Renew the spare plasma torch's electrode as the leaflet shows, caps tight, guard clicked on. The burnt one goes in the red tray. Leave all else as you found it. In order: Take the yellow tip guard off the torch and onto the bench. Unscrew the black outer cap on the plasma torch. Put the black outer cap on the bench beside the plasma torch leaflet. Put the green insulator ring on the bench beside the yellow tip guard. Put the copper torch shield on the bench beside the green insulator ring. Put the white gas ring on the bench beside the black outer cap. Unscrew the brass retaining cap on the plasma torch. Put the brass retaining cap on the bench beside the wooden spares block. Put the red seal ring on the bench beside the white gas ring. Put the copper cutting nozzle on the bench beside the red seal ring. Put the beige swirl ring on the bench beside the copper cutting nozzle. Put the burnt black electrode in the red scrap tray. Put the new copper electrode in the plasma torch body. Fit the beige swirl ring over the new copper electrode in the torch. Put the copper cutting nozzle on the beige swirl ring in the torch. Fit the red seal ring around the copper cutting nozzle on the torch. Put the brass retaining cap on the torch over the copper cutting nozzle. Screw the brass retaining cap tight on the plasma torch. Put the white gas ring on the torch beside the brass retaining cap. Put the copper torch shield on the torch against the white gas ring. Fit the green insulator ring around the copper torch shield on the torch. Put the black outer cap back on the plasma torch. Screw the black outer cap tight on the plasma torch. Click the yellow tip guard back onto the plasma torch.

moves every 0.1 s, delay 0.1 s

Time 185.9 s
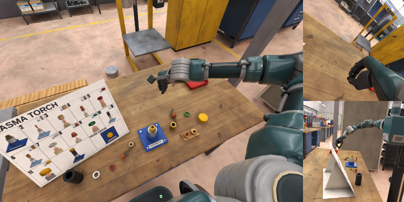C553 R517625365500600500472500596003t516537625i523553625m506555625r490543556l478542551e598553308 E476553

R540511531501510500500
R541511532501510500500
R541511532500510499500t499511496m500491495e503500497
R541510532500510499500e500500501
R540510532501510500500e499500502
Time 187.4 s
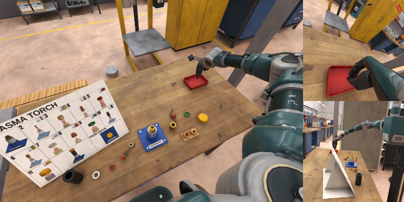C553 R574643411500600500517500599003t516537624i523553625m507556625r490543556l478542551e591558313 E476553

R501507500
hold
R499499498
R499499498500501500500
hold
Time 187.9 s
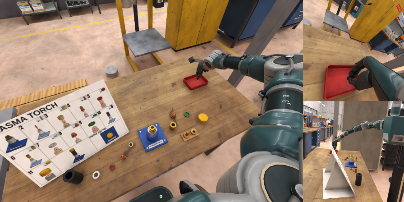C553 R576646412500600500518500598003t516537624i523553625m507556625r490543556l478542551e589560315 E476553

R499499498
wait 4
R499498497
hold
hold
hold
R499500498
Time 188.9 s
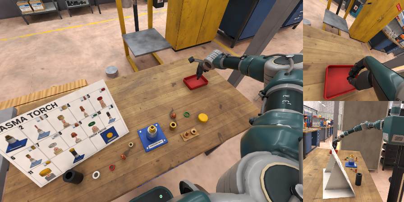C553 R576646412500600500518500598003t516537624i523553625m507556625r490543556l478542551e590560315 E476553

R499502498
R498504498
R498505498
R498505498
R498505498
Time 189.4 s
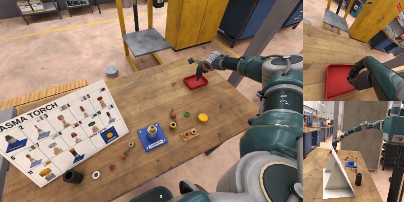C553 R575648412500600500518500598003t516537624i523553625m507556625r490543556l478542551e589561315 E476553

R498504498
R498504498
R498505498t498511496i500499499
R498505498
R498504498
